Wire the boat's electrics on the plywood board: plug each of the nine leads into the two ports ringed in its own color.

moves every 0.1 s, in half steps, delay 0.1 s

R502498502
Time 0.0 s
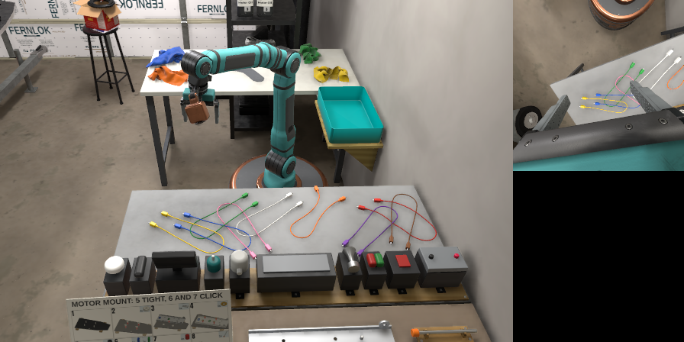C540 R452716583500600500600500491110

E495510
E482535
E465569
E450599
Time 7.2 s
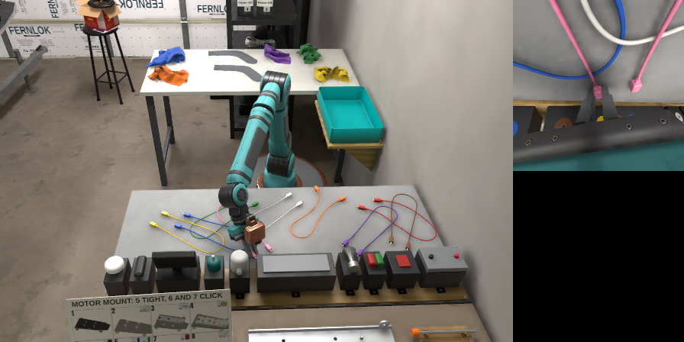C540 R503797487532582453583500556013

R499436504500502500500
R497404508501504498500
R492380519501510496500
R485372531499516490500
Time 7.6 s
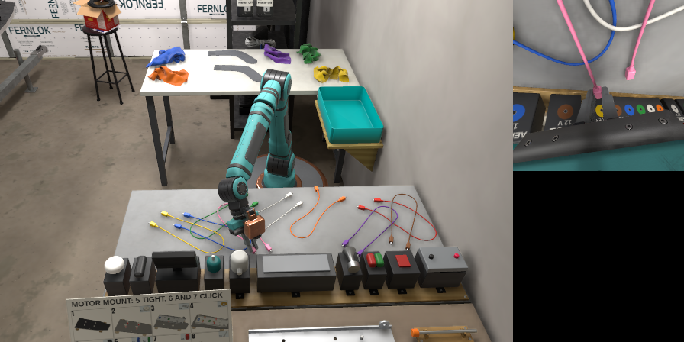C540 R503787487531582453584500555013

R478368543500524486500
R471366550498528483500
R468366555499530481500
R468368558498532481500
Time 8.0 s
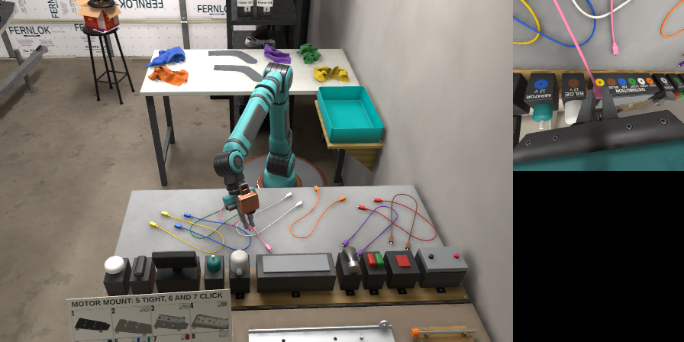C540 R499763494531580448590492543013

R467368558497532481500
R469366557494534481500
R469368555493534481500
R468366554494534482500
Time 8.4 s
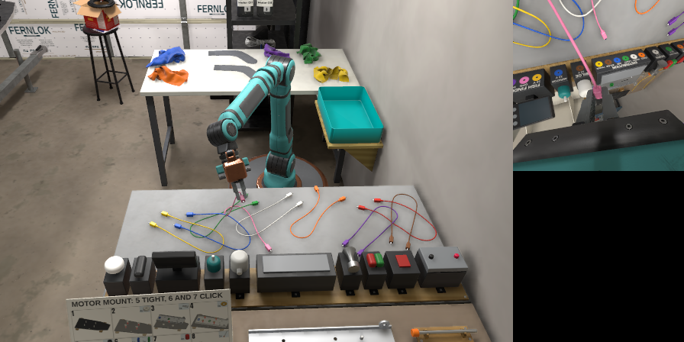C540 R492739505529575441595481523013

R473368546493532482500
R479368536492532483500
R486366521489534483500
R492366510491536484500
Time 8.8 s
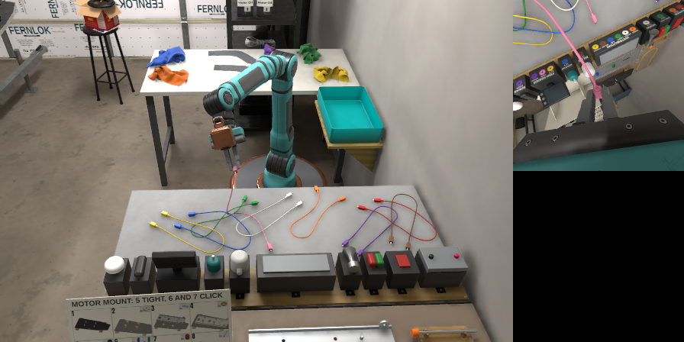C540 R486711514523568431595469501013

R496366502490536484500
R498368500489534485500
R500372500486532486500
R498380500487530486500
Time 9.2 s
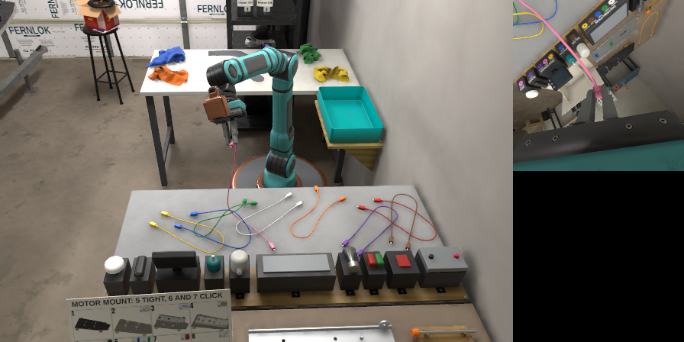C540 R485689514514563423590460484013

R498394498489528488500
R498410499490524492500
R500428500492520494500
R501438502492516494500
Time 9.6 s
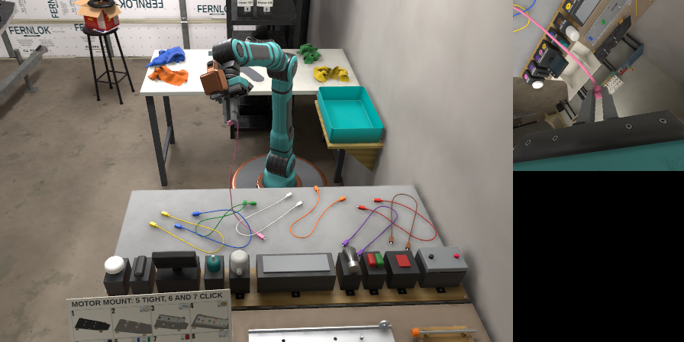C540 R484668514503556417582451470013

R501444502493514494500
R499448503494514496500
R499452503494514496500
R499450503494514496500
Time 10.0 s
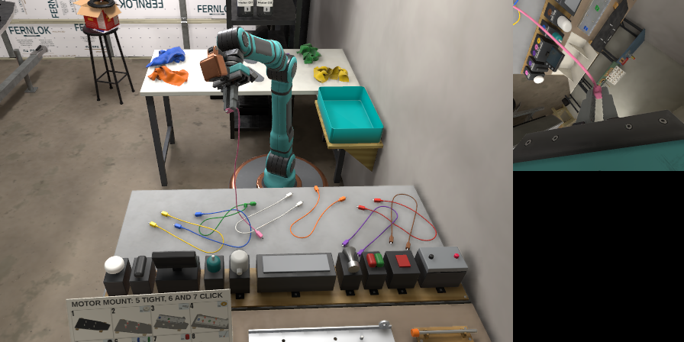C540 R484658514497552415577447464013

R500444500493514494500
R500434500493518495500
R498410501489524492500
R497386504486530492500
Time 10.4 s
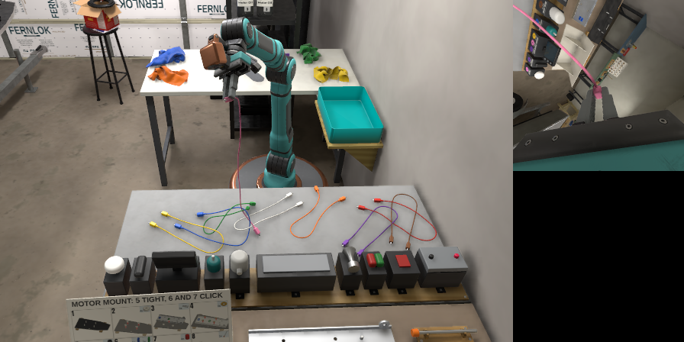C540 R483647513490549414571443459013

R497378502486530492500
R497382502487526494500
R498410501490518497500
R500442503494510499500
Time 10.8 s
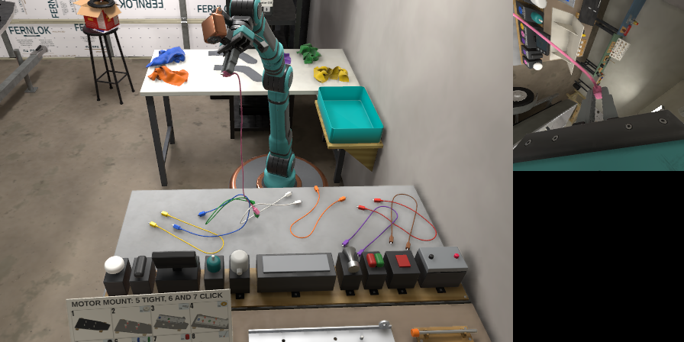C540 R482626513476543413560436452013

R503472503497504500500
R501488504
hold
hold
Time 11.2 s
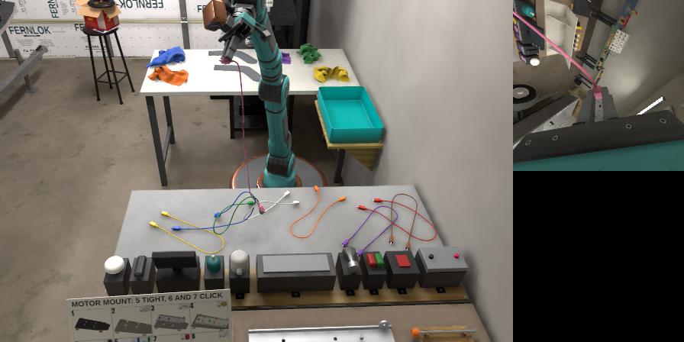C540 R482620514474542413558435451013

hold
hold
hold
R504498505
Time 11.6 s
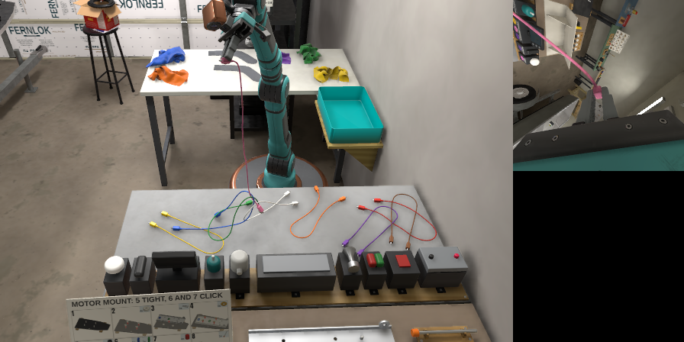C540 R482621513474542413558435451013

hold
hold
R503498503
hold
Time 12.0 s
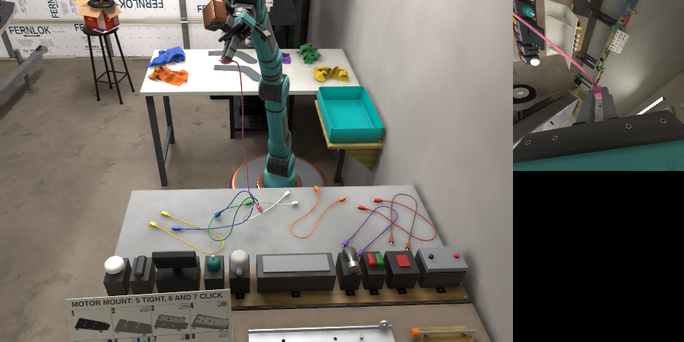C540 R482621513474542413558435451013

hold
hold
R498496507
R491498511
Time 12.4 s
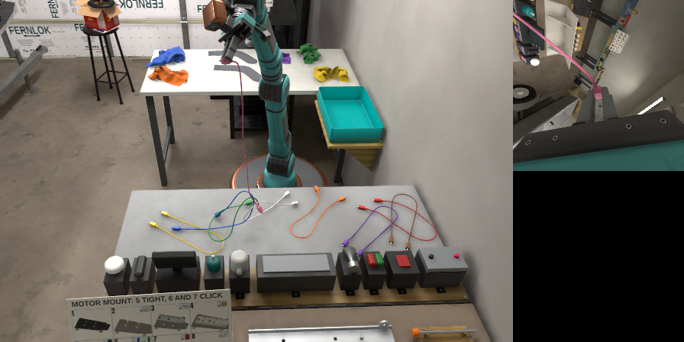C540 R482621513474542413558435451013

R472510526
R452526540
R434552558
R422578562
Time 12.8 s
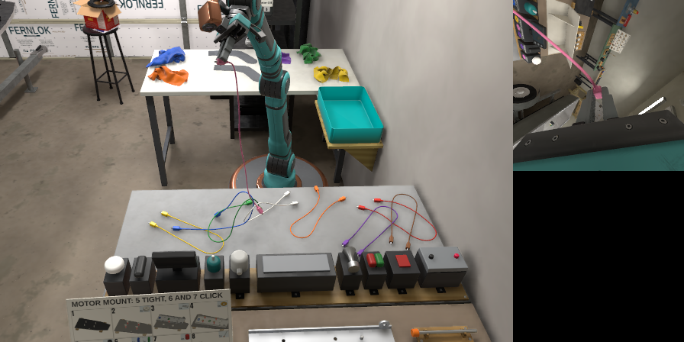C540 R476624518474542413558435451013

R423594561
R432598553
R452578539
R472548523
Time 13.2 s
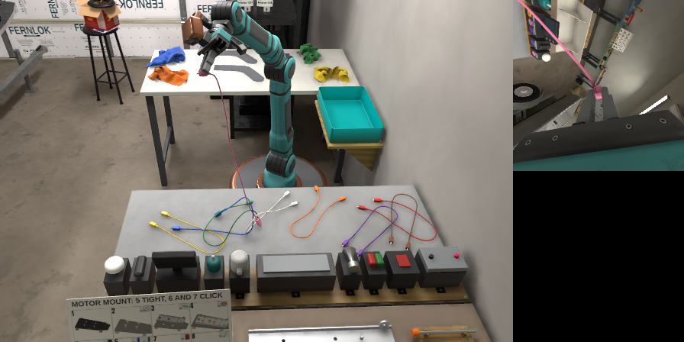C540 R462641528474541413558435452013

R489520512
hold
hold
hold
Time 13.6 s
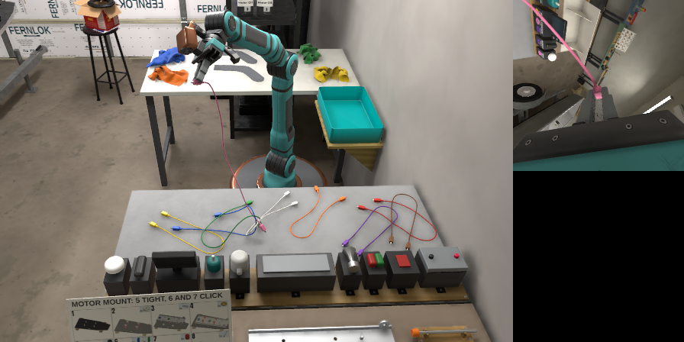C540 R459646530474542413558435451013

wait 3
R504496502
hold
hold
R503496503
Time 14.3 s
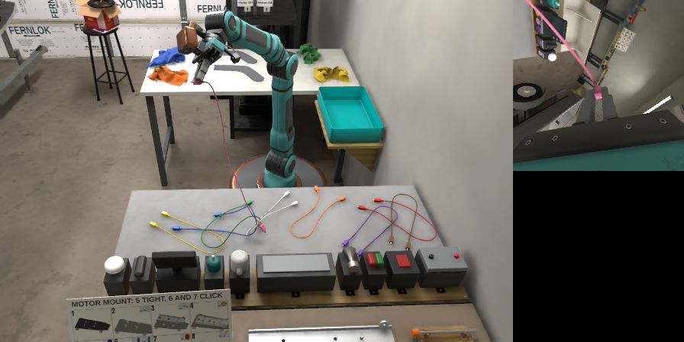C540 R459646530474542413558435451013

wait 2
R498504504
R490516506501498502500
R468546511504494502500
R445576515507490502500
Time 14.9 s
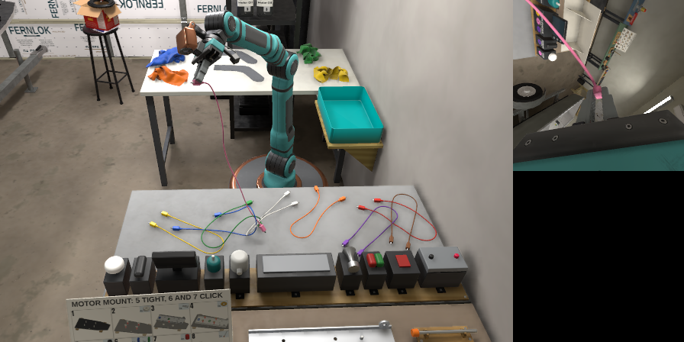C540 R458648530474542413559435451013

R419612517509488505500
R402636522511486507500
R393650524513484507500
R390652526513484508500
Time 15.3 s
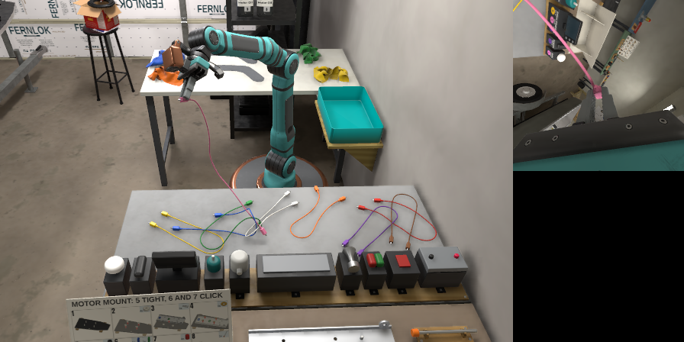C540 R442670533480546413565440453013

R391654525513484508500
R393654527513484508500
R393652526513482509500
R392652527512482509500
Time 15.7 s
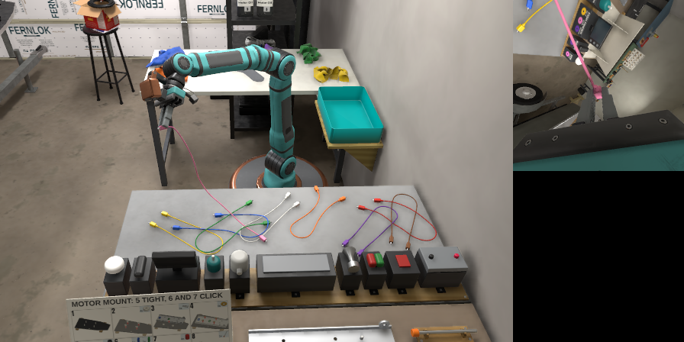C540 R421699538487552416573447456013

R392654526511484507500
R391652526513484507500
R391650525514484509500
R392652525512484510500
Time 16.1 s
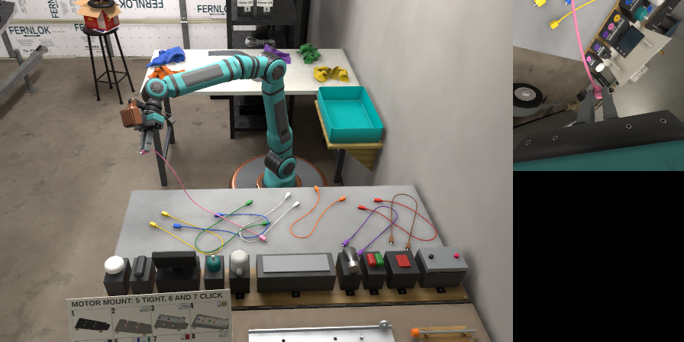C540 R400728542494558419580454461013

R391652527511486510500
R391650526511486510500
R392640526511484511500
R389622525511484511500
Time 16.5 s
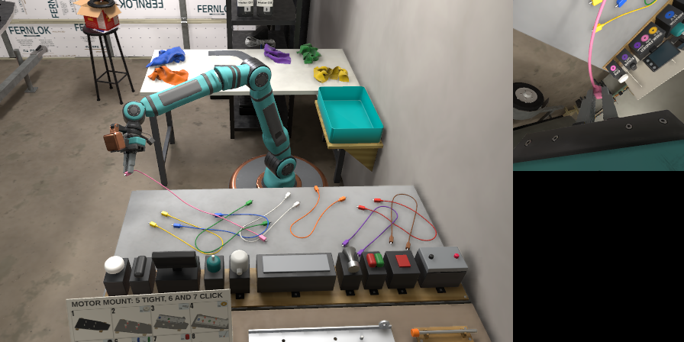C540 R379757547498563423586462467013

R390588526511484511500
R390554525510486511500
R399524524509486510500
R407508517509486510500
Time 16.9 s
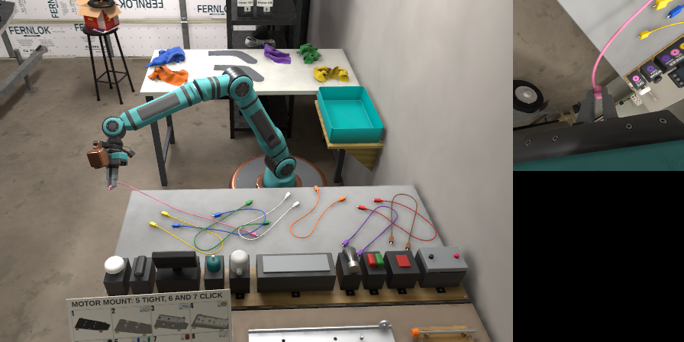C540 R358774551501568427592470474013

R437500499510486512500
R469498477509486512500
R511496448509486512500
R538496429509486512500
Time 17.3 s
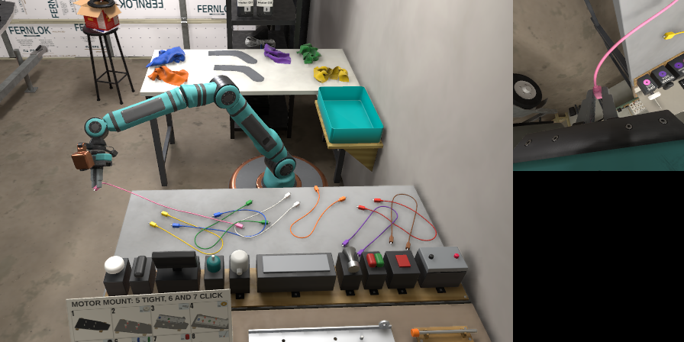C540 R347774550503573432596478481013

R555500416509486513500
R560502413508486513500
R560510412508486511500
R559514412507486511500
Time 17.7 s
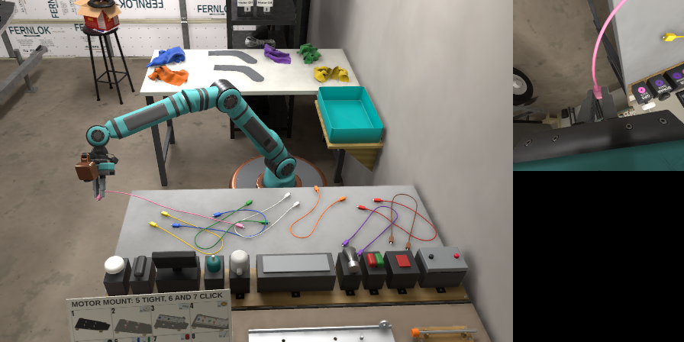C540 R355775536503577436598486488013

R559518411507486511500
R559518411507486511500
R559518410507486512500
R559518412504488512500
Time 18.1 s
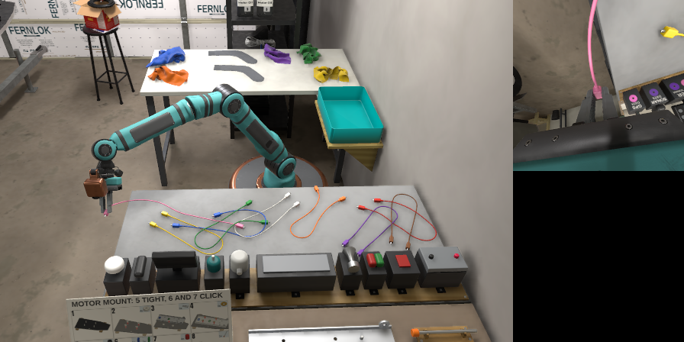C540 R367780517503581441600494497013

R561518411504490510500
R560518410502494506500
R560516407
R559514406500498502500
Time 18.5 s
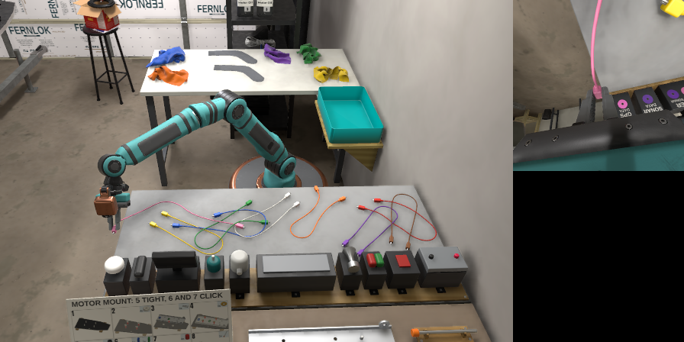C540 R378784500502582443600500503013

R557510406
R549508410
R535502425
R524498445
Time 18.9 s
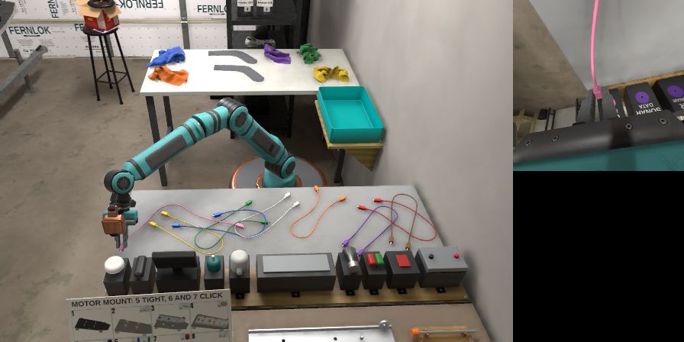C540 R387786484502583444600500504013

R513496468
R506494486
hold
hold
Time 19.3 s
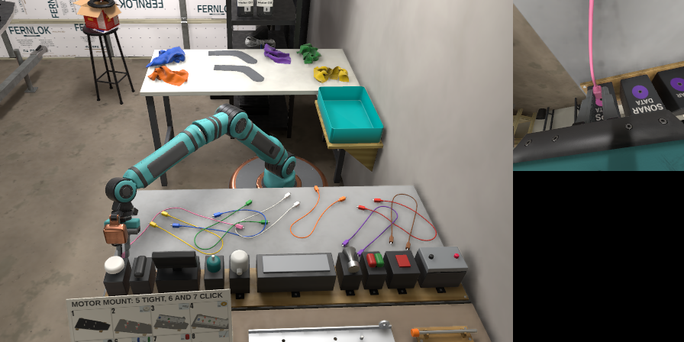C540 R390786476502582443600500504013

hold
hold
R502500494
R502500488
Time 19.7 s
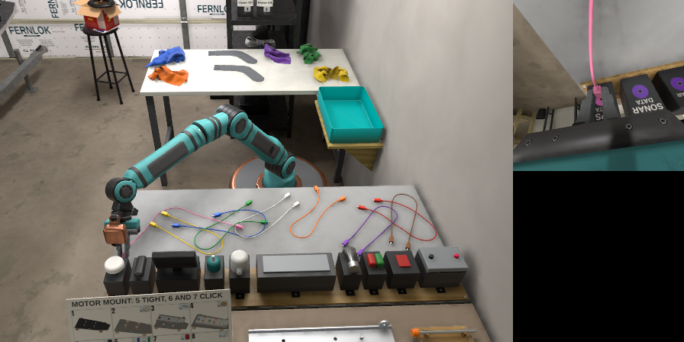C540 R390786475502582443600500504013

R503500482
R503498484
R505496484
R505496482
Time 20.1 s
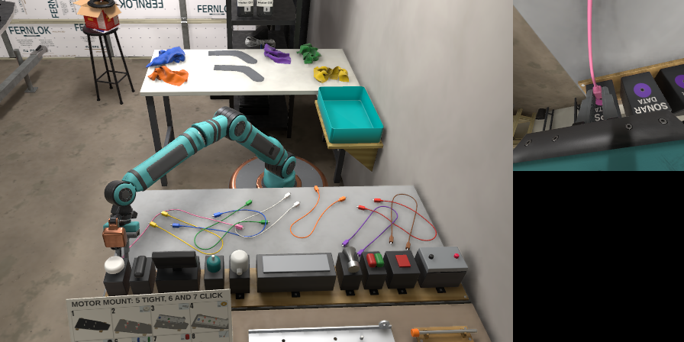C540 R390787472502583444600500504013

R503494482
R503496480
R503496484
hold
